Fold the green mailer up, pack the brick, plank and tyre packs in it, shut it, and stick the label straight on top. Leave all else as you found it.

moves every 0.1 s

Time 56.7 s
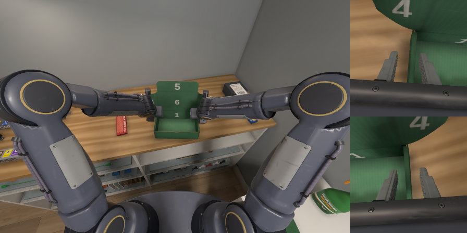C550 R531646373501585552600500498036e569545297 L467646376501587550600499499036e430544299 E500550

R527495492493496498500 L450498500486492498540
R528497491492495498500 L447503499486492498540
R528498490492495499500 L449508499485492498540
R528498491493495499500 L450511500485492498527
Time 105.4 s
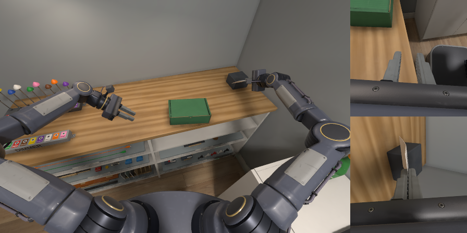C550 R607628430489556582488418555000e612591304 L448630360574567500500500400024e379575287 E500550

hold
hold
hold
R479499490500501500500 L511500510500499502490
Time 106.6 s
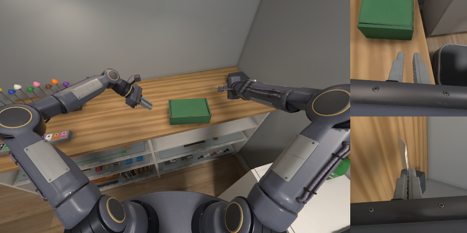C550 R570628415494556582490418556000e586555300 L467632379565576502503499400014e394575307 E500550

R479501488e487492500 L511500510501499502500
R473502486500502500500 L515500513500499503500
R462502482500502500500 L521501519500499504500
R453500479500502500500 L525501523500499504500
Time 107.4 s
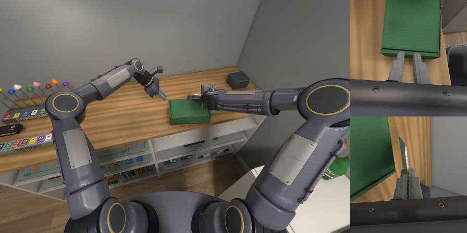C550 R533629399499557582494418557000e578552302 L486633397556583503506499400014e415579324 E500550

R451500478499502501500 L525502524501498504500
R463500483 L519501517500499504500
R481500490500501500500 L510500508
R497499497
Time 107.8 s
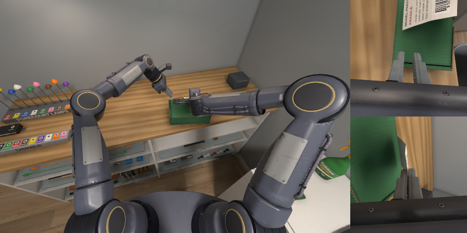C550 R521629394501557582496418557000e571551305 L493634403553585504507500400014e427582330 E500550

R500499499
hold
hold
hold
R501499500 L499498499
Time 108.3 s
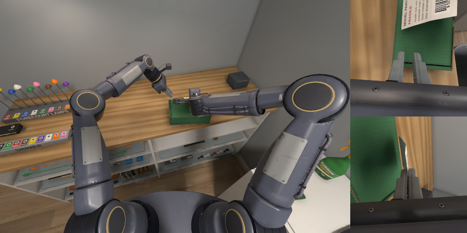C550 R521629394501557582496418557000e571551305 L493634403553585504508500400014e427582330 E500550

hold
R501500499 L499499499
hold
hold
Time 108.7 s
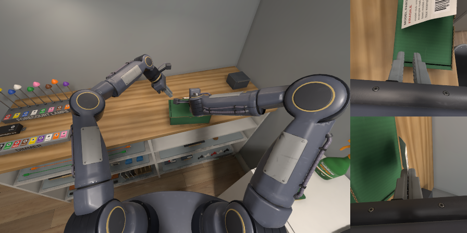C550 R521629394501557582496418557000e572552305 L492634403553585504508500400014e427582330 E500550

R499510498 L500499499
R499521496500501500500
R500525491
R500523486 L503500499
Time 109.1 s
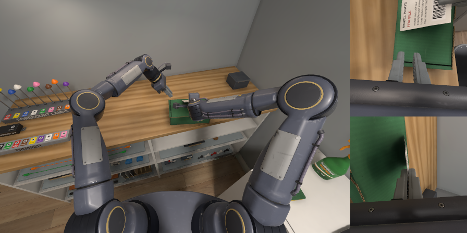C550 R521637392501557582496418557000e571555309 L492634403553585504508500400014e427582330 E500550

R501520487 L520504501
R501518490 L538510505
R501515493 L547513506
R501512495 L547515505
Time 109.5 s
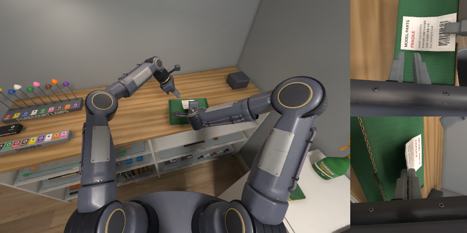C550 R521645388501557582496418557000e571558313 L506637405553585503507499400014e438586334 E500550

R500507497 L540522502
R500504498 L532528500
L519523499
R500500499 L506513499
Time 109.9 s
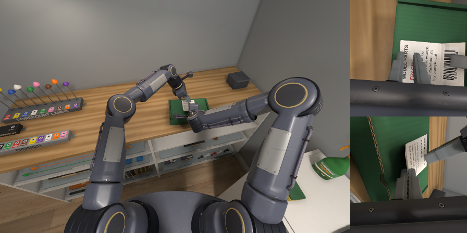C550 R521648387501557582496418557000e571560314 L520648406553585503507500400014e448593336 E500550

L499508499
R499499499500500500510 L499507499
R499498499500500500509 L499508499500501500500
R499498500500500500515
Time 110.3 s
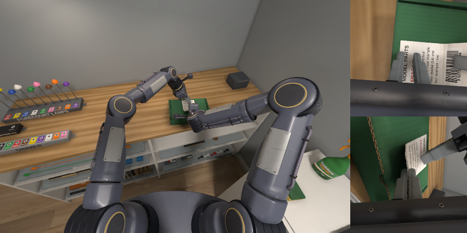C550 R521647388501557582496418557000e571560315 L520649407554584504507500400014e448594337 E500550

R499497501
R500496501
R500494497
R501492491500500500504
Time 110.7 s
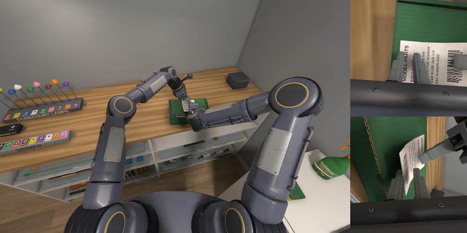C550 R521646388501557582496418557015e571559314 L520649407554584504507500400014e448594337 E500550

R506486481
R515479476500500500510
R528482484
R540487495500500500510 L499506497500500501509
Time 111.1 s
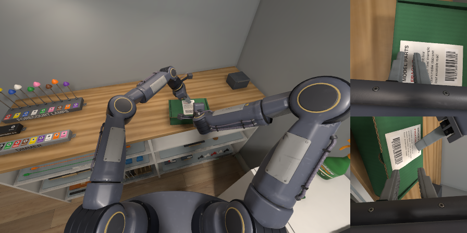C550 R528639380501557582496418557029e576551303 L520649407554584504507500400014e448594338 E500550

R544490501 L500499490e492496500
R545489501500500500511 L500491482499500501513
R544489500 L501486474
R542489499 L501489470500500501505
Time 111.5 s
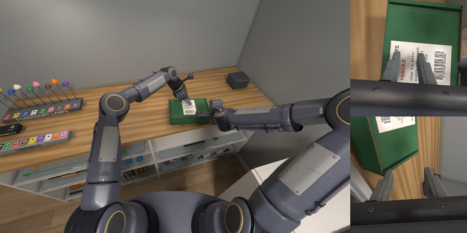C550 R547635381501557582496418557050e583547289 L520646400553585504507500400027e442588335 E500550

R526494499 L501502473
R508498500 L500511481
L499512490
L500507496
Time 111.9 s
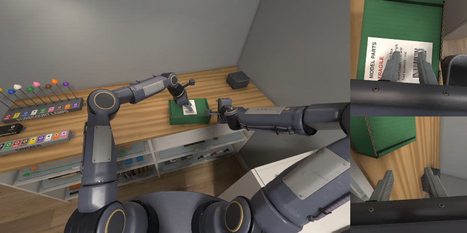C550 R554633381501557582496418557050e585546285 L521649392552585504507500400029e437584333 E500550

L500505499
L500506499
R500500499 L500507499
L499503499
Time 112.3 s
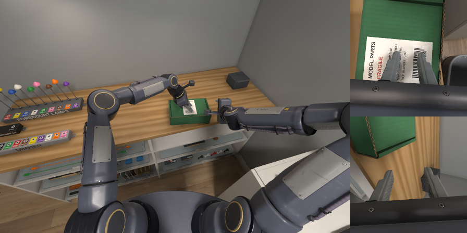C550 R554633381501557582496418557050e585546286 L521649392553585505507501400028e437584334 E500550

L498486498
L493467496499500500507
L479461493
R499498498 L463472491500500500515
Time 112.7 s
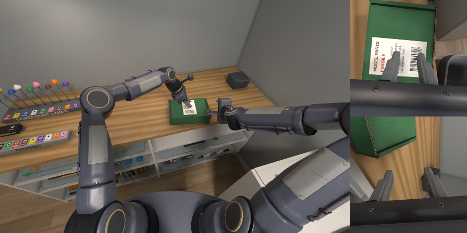C550 R554633381501557582496418557050e585546285 L517639391553585504507500400029e433578330 E500550

L455483491e464489486
L452488490500501500515
L450491490
L452491489500500500508
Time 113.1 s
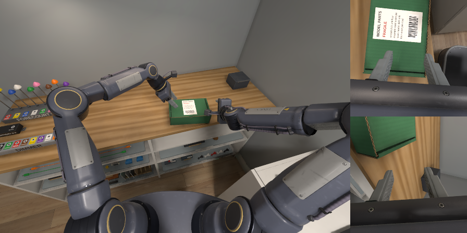C550 R554633381501557582496418557050e585546285 L496633387553585504507500400052e418573323 E500550

L452491489
L454491490
L472494494
L491498497
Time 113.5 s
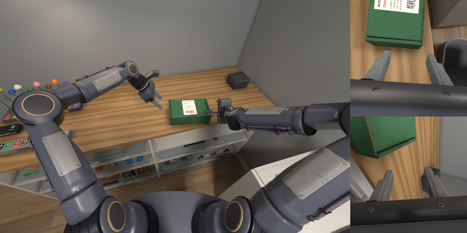C550 R554633381501557582496418557050e586546286 L479630384553585504507500400060e407570315 E500550

hold
hold
hold
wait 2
R499499499
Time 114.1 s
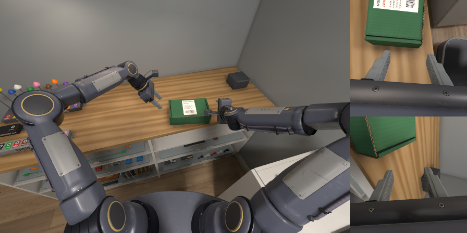C550 R554633381501557582496418557050e585546286 L479630383553585504507500400060e407570315 E500550

hold
hold
hold
hold
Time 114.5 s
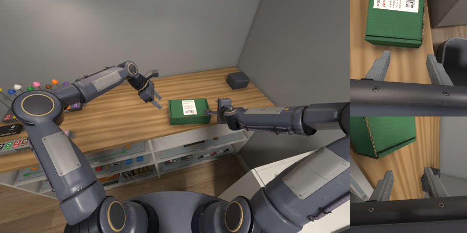C550 R554633381501557582496418557050e585546286 L479630383553585504507500400060e407570315 E500550

hold
hold
hold
hold
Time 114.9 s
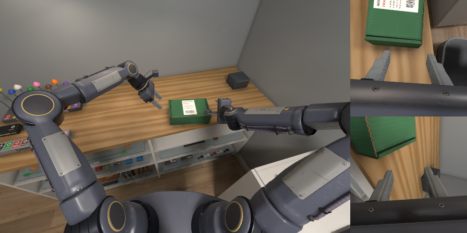C550 R554633381501557582496418557050e585546286 L479630383553585504507500400060e407570315 E500550

done
